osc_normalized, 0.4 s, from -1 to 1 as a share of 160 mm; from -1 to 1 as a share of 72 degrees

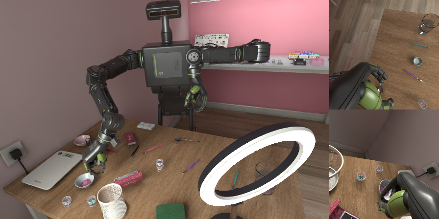R 644 -258 69, -1 -1 -100, 50 -86 0, 4, tips 15 33 124, 15 60 125, 7 44 70, -10 40 62, -22 40 57. L 402 126 226, 43 -48 -77, 29 -73 62, 47, tips 15 -16 124, 24 -77 125, 6 -78 125, -10 -40 66, -21 -39 59. Base. Camera 1202 111 621, -89 -12 -45, -10 99 -8

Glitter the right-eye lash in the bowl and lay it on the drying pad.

[0.036, -0.372, -0.043, 0.000, 0.000, 0.000, 0.95, 0.000, 0.000, 0.000, 0.000, 0.000, 0.000, 0.000, 0.000, 0.000, 0.000, 0.000, 0.000, 0.000, 0.000, 0.000, 0.000, -0.002, 0.000, 0.000, 0.000, 0.000, 0.03, 0.000, 0.000, 0.000, 0.000, 0.000, 0.000, 0.000, 0.000, 0.000, 0.000, 0.000, 0.000, 0.000, 0.000, 0.000, 0.000, 0.000, 0.000]
